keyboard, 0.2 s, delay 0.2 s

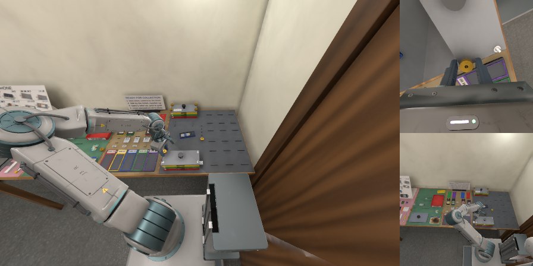R -200 624 432, 0 100 0, -35 0 -94, 33. Base. Head -91 47. Camera 705, 0 74 68, 100 0 0

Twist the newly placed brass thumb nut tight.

> q24
